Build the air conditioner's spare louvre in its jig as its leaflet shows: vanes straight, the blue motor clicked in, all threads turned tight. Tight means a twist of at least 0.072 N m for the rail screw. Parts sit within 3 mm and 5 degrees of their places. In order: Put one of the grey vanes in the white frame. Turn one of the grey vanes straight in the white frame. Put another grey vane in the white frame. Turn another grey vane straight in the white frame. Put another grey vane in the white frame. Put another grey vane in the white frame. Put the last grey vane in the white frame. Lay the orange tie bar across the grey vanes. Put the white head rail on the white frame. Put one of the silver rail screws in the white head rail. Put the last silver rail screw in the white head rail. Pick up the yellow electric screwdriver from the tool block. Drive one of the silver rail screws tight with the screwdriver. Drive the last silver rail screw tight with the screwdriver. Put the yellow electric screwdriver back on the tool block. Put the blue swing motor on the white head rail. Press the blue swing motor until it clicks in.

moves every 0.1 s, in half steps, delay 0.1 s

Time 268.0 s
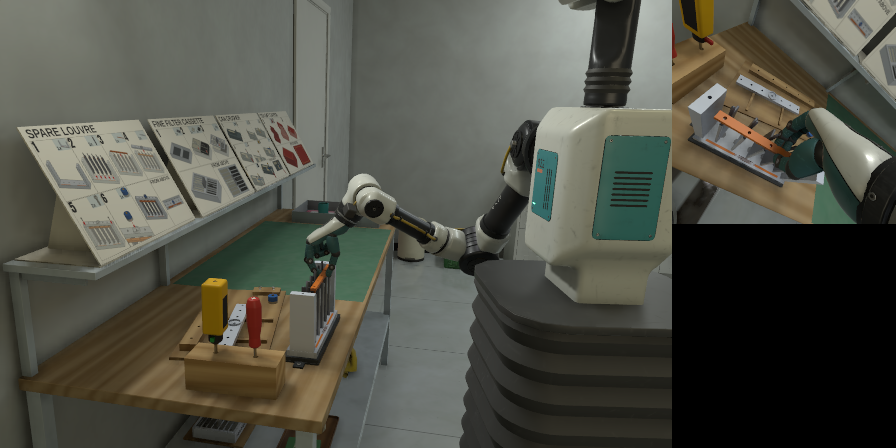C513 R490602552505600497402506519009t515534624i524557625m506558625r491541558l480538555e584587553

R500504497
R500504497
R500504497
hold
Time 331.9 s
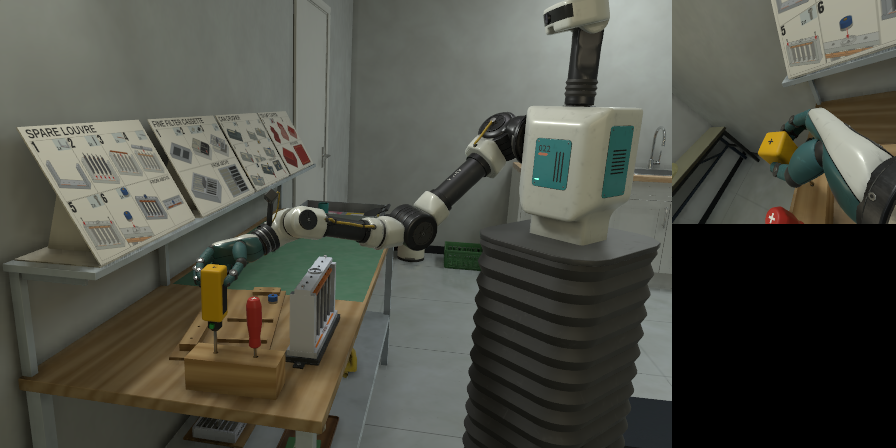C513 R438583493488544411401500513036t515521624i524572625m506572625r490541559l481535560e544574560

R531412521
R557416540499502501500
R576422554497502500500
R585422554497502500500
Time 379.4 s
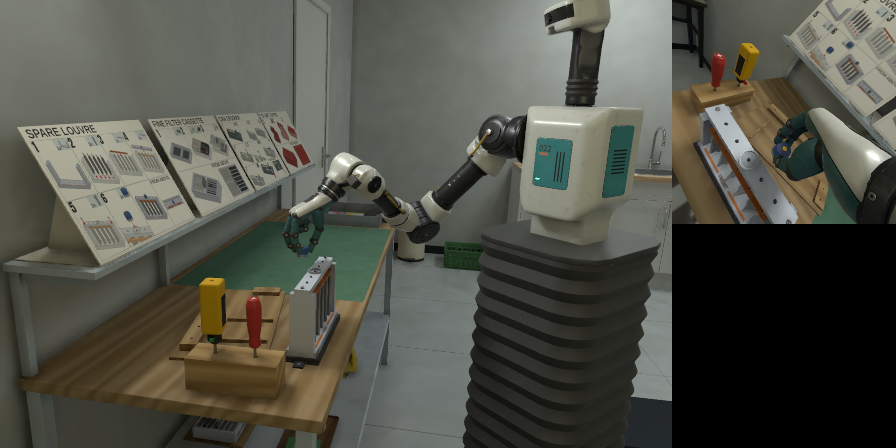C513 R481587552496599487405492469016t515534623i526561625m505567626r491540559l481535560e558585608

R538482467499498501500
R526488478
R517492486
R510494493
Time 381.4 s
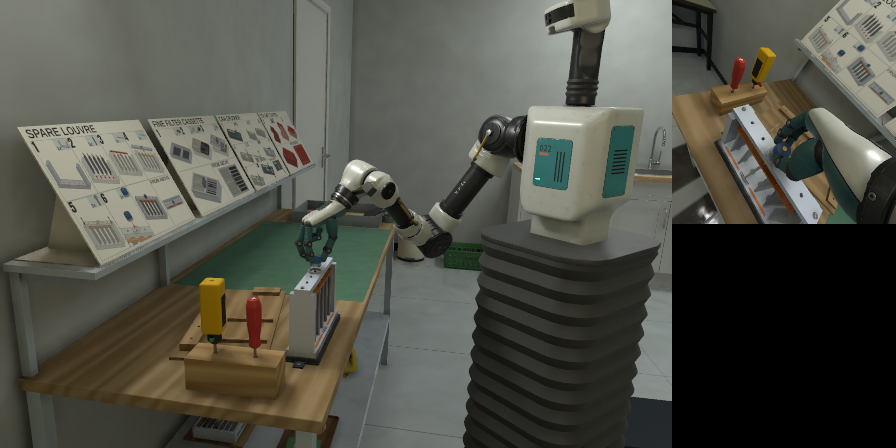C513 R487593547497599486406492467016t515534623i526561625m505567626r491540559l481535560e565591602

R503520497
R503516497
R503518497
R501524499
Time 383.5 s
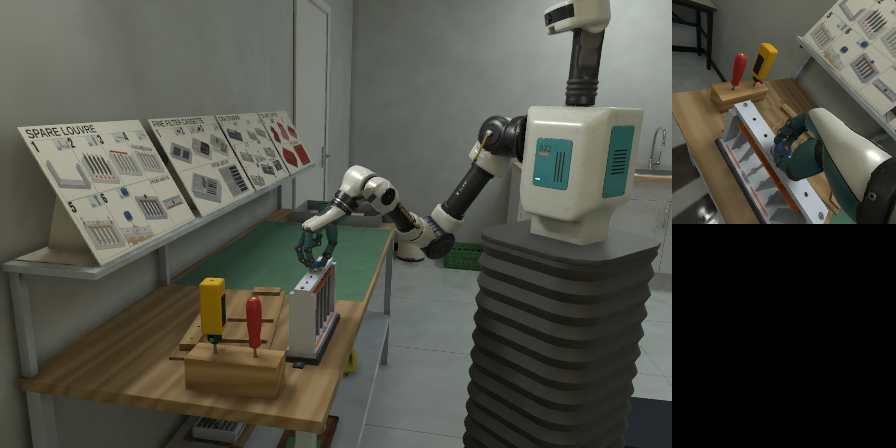C513 R487595547496599486406492467015t515535623i526561625m505569626r491540559l481535560e566592602

R503492497506502503500
R503488497510502507500
R506486494514502509500
R506490494517502512500
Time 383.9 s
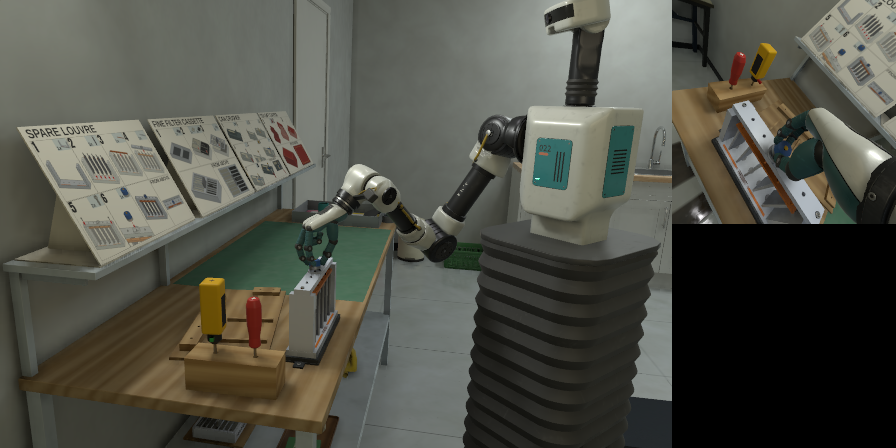C513 R487593548493599490406490468015t515535623i526561625m505569626r491540559l481535560e567593599

R506494494514500509500
R503496497511500506500
hold
hold
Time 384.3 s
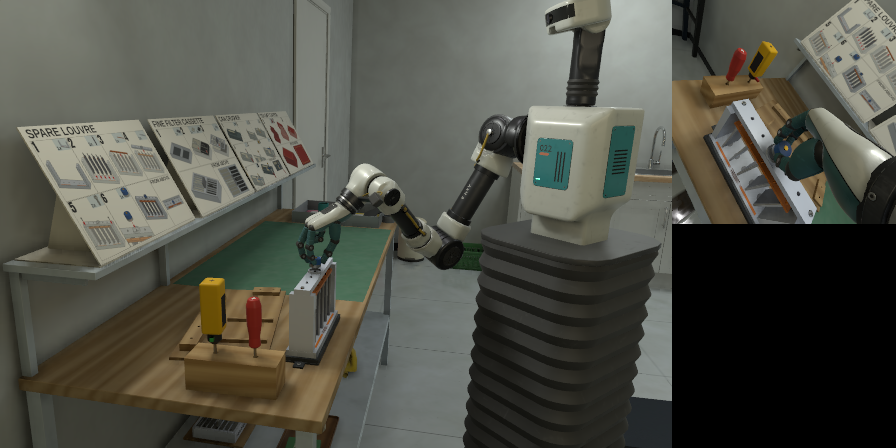C513 R487593547488599499406488468015t515535623i526561625m505569626r491540559l481535560e570596589

hold
hold
R503496497
hold
hold
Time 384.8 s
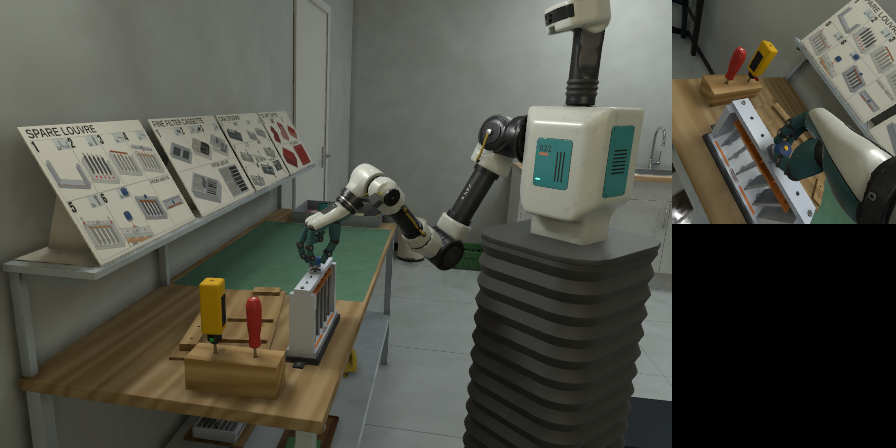C513 R487593547488599499406488468015t515535623i526561625m505569626r491540559l481535560e570596589

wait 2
R503502497503500500500
R503508497504500502500
R504510496504500502500
R503508497
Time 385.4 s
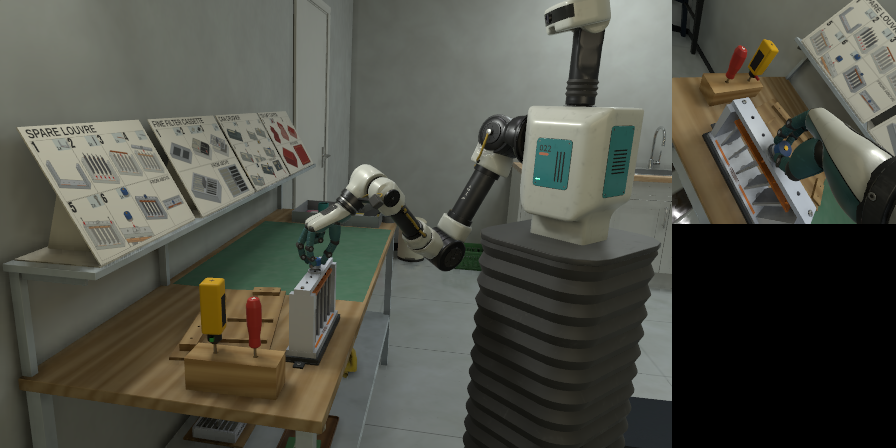C513 R487594547488599500406489467015t515535623i526561625m505569626r491540559l481535560e570596587

R501506499
R501506499
R503506500
R501508499
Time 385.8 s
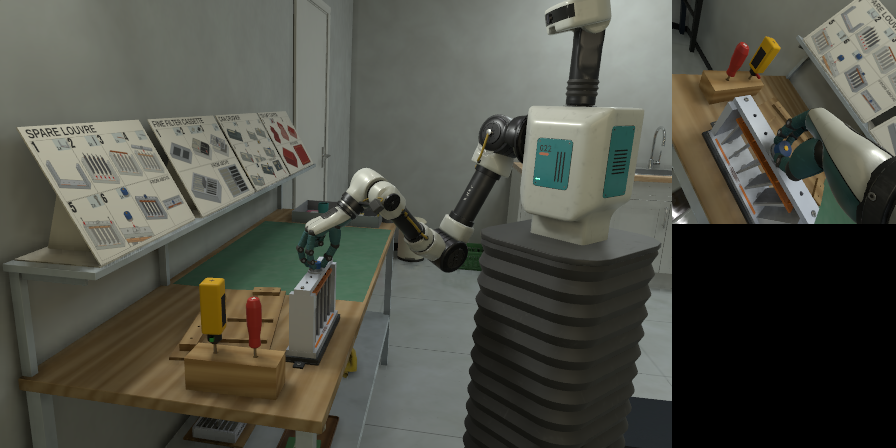C513 R487595547487599501406488467015t515535623i526561625m505569626r491540559l481535560e572597587

R501508499501500499500
hold
hold
hold
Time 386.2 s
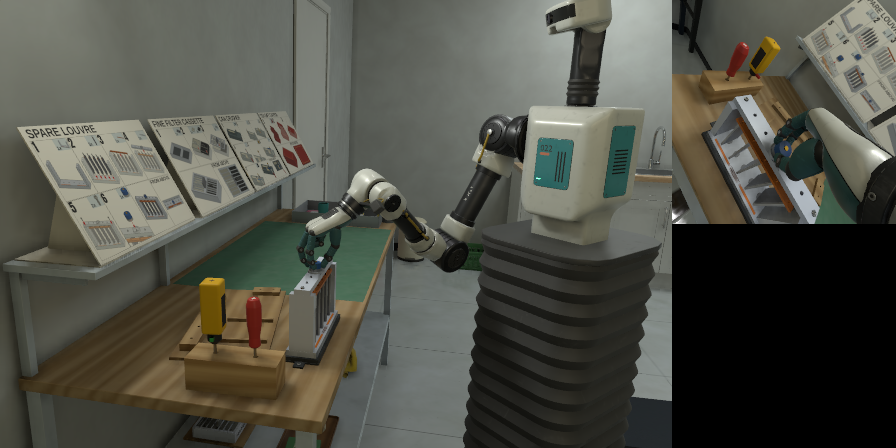C513 R487595547487599501406488467015t515535623i526561625m504569626r491540559l481535560e572597587

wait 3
R501504499
R501502499
R501500499
hold
R503500500
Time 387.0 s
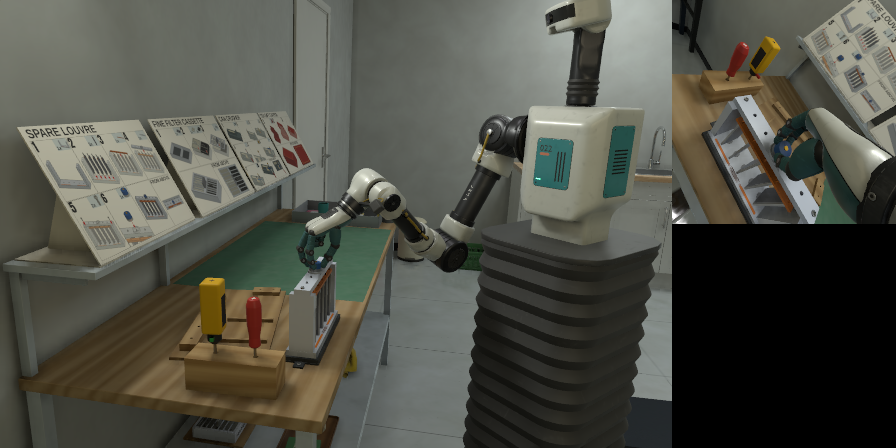C513 R487595547487599501406488467015t515535623i526561625m505569626r491540559l481535560e572597587

hold
R503502500
R503502500
R504502499
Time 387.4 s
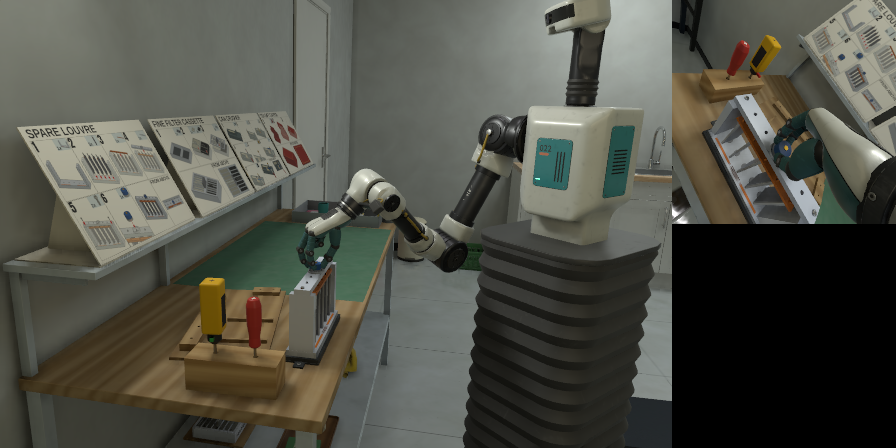C513 R487596547488599502406489467015t515535623i527561626m505569626r491540559l481535560e572597587

R504504499
hold
hold
hold
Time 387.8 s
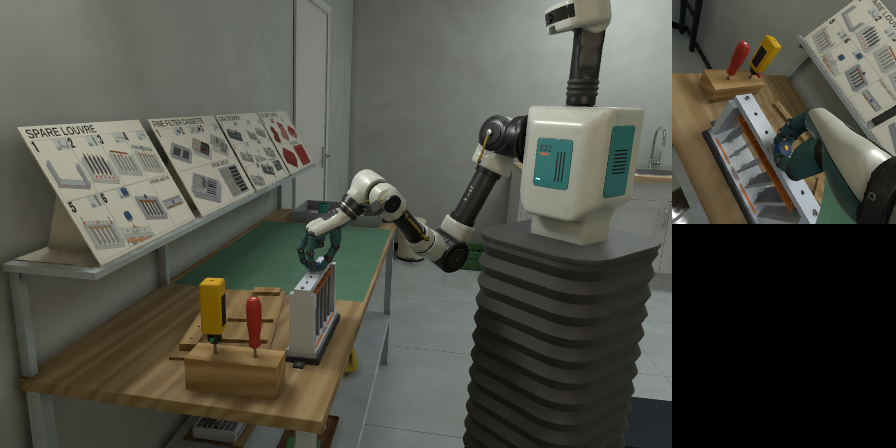C513 R488596547487599501406488467015t515536623i527561626m504570626r491540559l481535560e572597587

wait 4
R501500499t502517493i497492497m501489496l500500501
Rt500501500i500499500m500499500l500501500
R501498499t500498500i500502500m500502500l501500500
Rt500496500i500504500m500504500l501500500
Rt500488500i501512499m500509499r500500502l500501500
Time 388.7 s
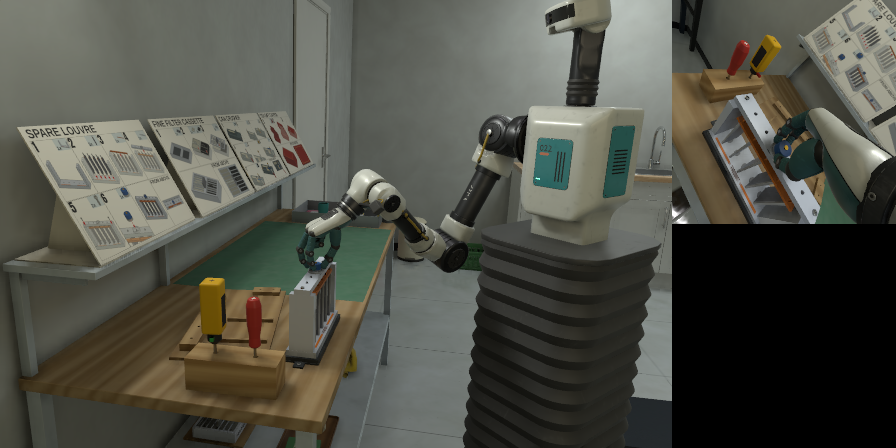C513 R488596547488599502406489467020t515533623i527564626m504573627r491540559l481535560e572597587

Rt500486501i498513499m501508499r500500503l499502499
Rt500490501i497509499m502502499r500499503l499503500
Rt500496501i497502500m502495499r500500502l499503500
Ri498498501m501494500r500500502l500502500
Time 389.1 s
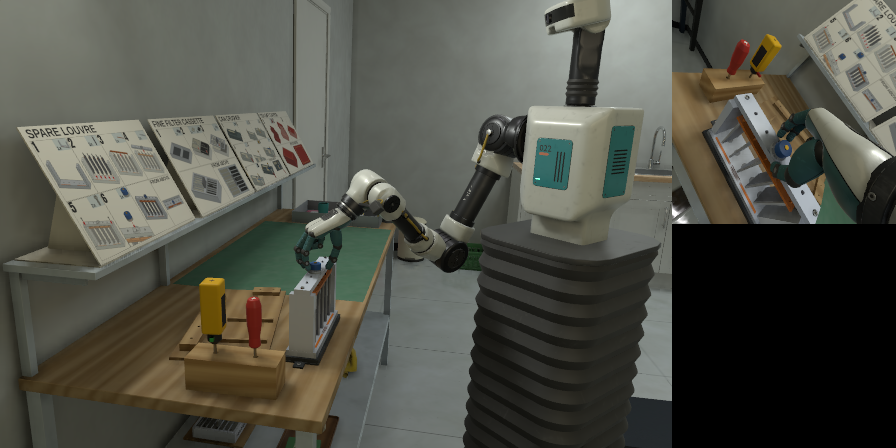C513 R488596547488599502406489467041t515521624i525576625m506579625r491540562l479537559e572597587

Rr500500502l500501500
Rl500501500
R499496499494500494500i500499500m500499500r500500502
R493494501486500486500
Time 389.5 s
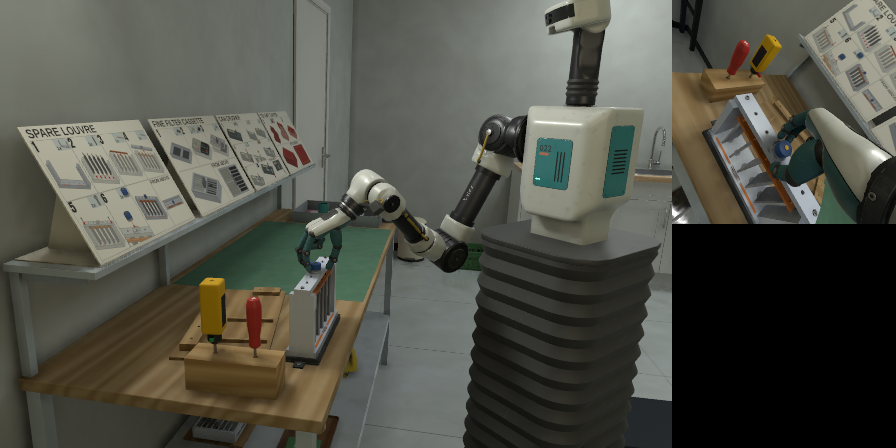C513 R488596547488599501406489467038t515521624i524573626m506574626r491540564l479539559e572597587

R490492504484500480500
R491492505484500480500r499501501
R496494501485500484500
R499494499490500490500
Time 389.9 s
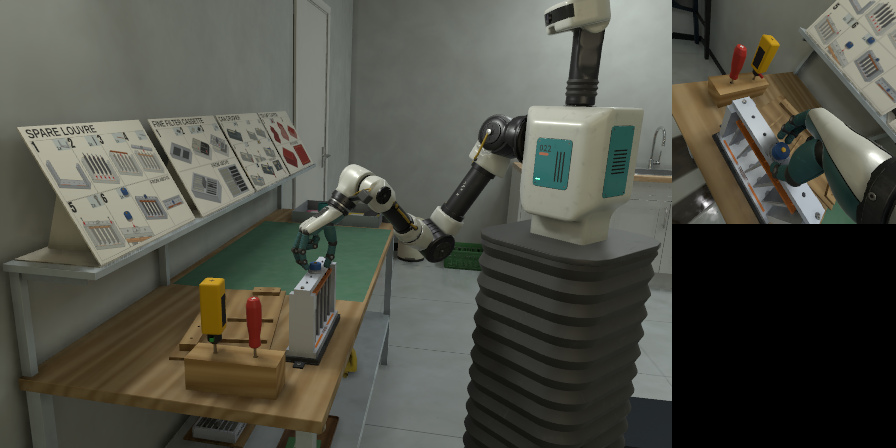C513 R486595548502599489405498468037t515521624i524573626m506573625r490540565l479539560e564591599

R501496499494500494500
R501496499
hold
hold
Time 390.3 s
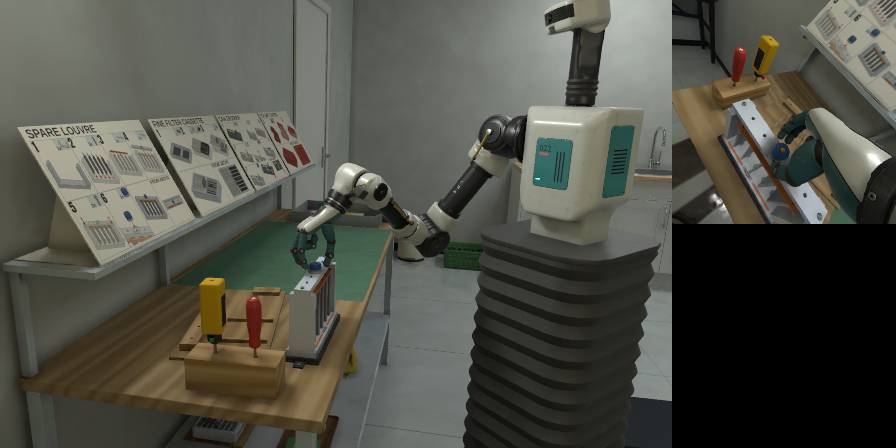C513 R486595548504599487405500468037t515521624i524573626m506573625r490540566l479539560e562590601

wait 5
R500498500
hold
hold
hold
Rt500504500i500494500m500495500
R504496499
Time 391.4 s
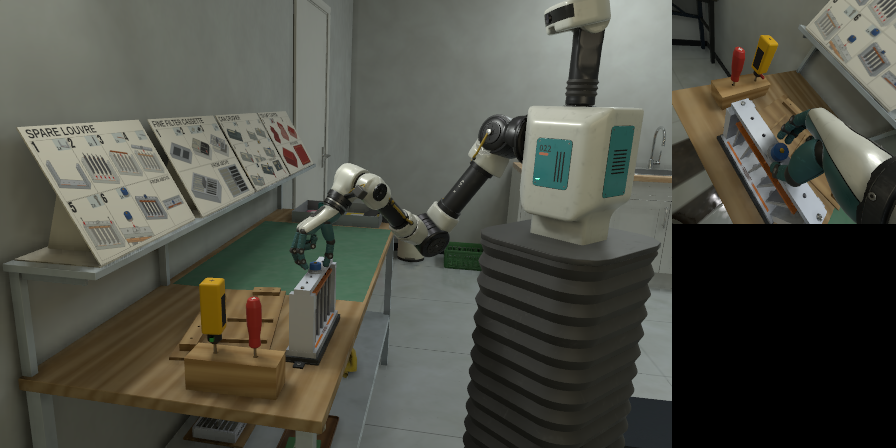C513 R485595548505599487405500468037t515521624i524573626m506573625r490540566l479539560e562590601

Rt500504500i500494500m500495500
Rt500504500i500494500m500494500
Rt500504500i500494500m500495500
Rt500504500i500494500m500494500
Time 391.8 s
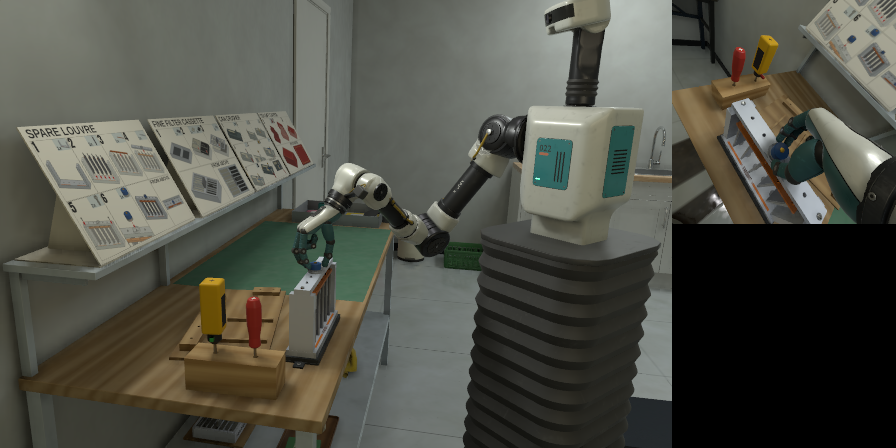C513 R486595548504599487405500468026t515525624i524566626m506567626r490540566l479539560e562590601

Rt500504500i500499499m500500499
Rt501513496i498492497m500493497r500500499l500500499
Rt503528489i497485494m499486493r500500497l500500497
Rt505538482i496478492m499480491l501500497
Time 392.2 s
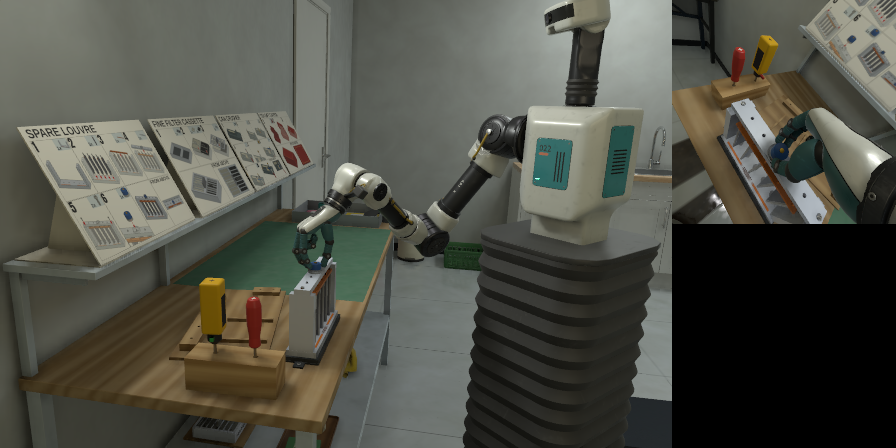C513 R486595548505599487405500468021t515528624i524563625m506565625r490540565l479539559e562590601

Rr500500497
Rm499480491r500500497l501501498
Rt504535484i498477491l501500498
Rr500500497l500500498
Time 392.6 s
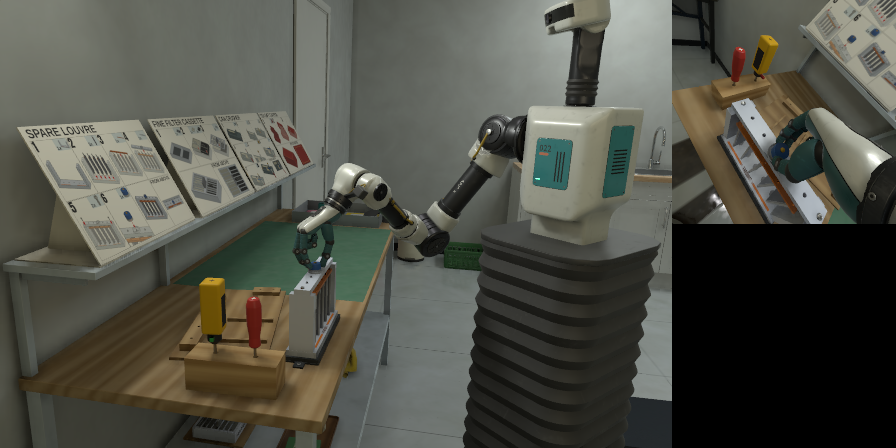C513 R486595548504599487405500468018t516530624i522563626m506564625r490540562l479539556e562590601

Rr500501497l500500498
R501498499t503536483i494480492l500500498
R501504499
R501512499r500501498l500501498
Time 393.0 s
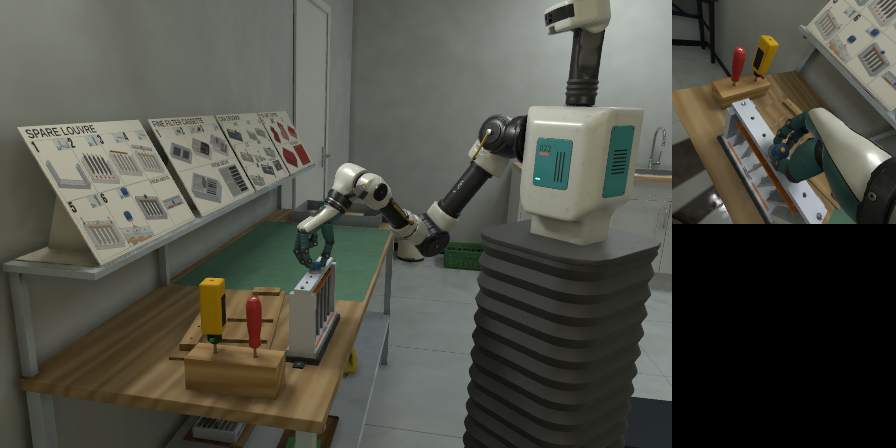C513 R486595548504599486405500468016t516530624i525561626m503563625r490541558l479540553e562590601

R501518501
R501524501
R501530501t502535484i497479491r500501499l500501499
R501534501t504536483i497480491
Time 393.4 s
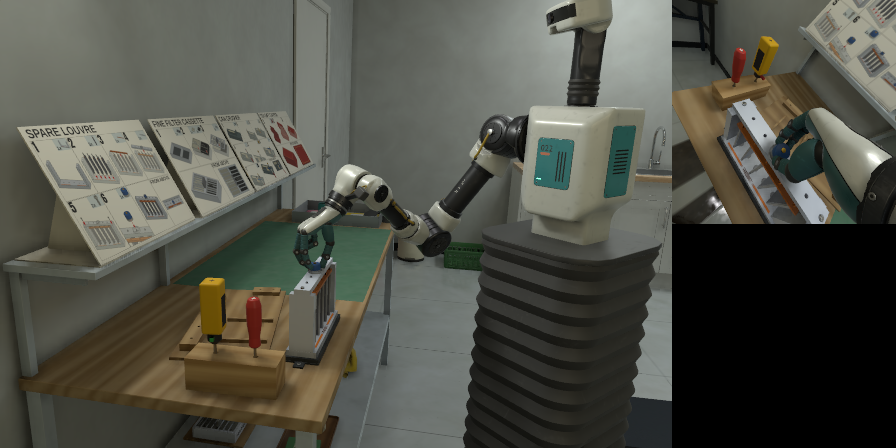C513 R486596548503599486405498468017t516530624i523561626m503563625r490542557l478541552e563590602

hold
hold
hold
R500522500
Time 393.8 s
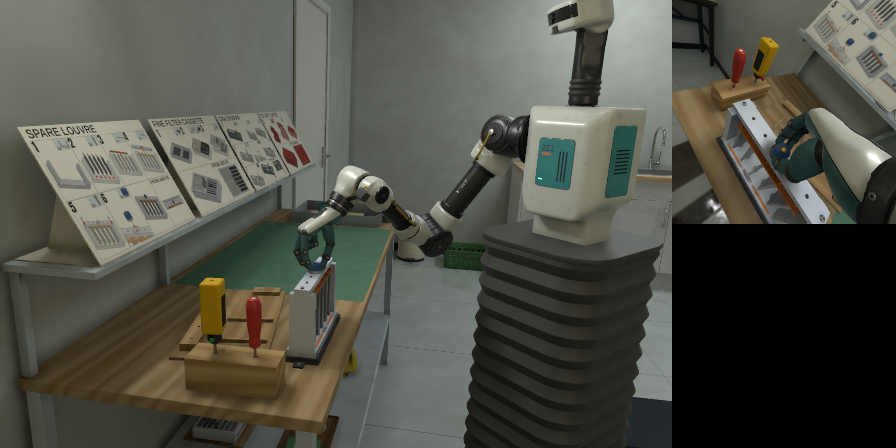C513 R486596548502599486405497468017t517530624i523561625m503563624r490542556l478541551e563591602

R501510501
R500500500
R501490501
R503488500
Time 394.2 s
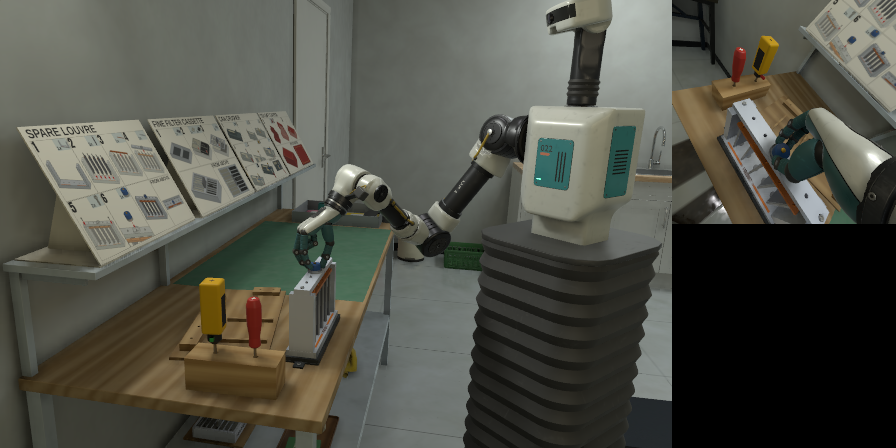C513 R486596548504599486405499468017t517530624i523562625m503563625r490542556l478541551e563590602

R503490500
hold
hold
Rt501519494i499489497m502490496
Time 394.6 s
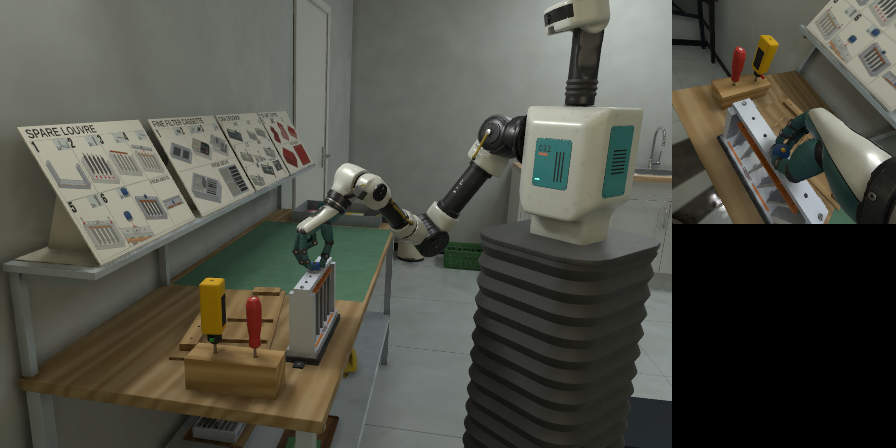C513 R485595548505599487405500468017t516531624i523562625m503563625r490542556l478541551e562590601

Rt501500500i500499500m500499500
Rt500498500i500502500m500502500
Rt500496500i499504500m499504500
Rt499491500i500511500m500511500r500499502l500499501
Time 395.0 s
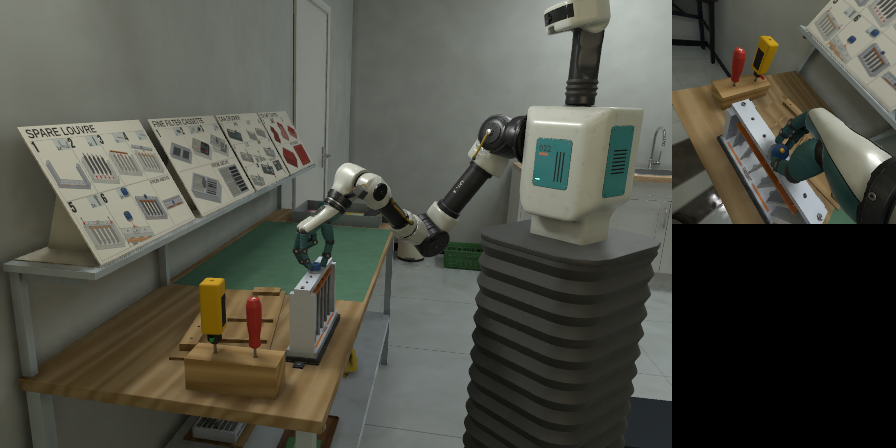C513 R486595548504599487405500468022t517527624i524564626m503564625r490542556l478541551e562590601

Rt498490500i500512499m502509500r500497503l501497503
Rt499493500i500507499m503506500r500498506l501498505
Rt499498500i500502500r500499504
Rm502500500r500500503
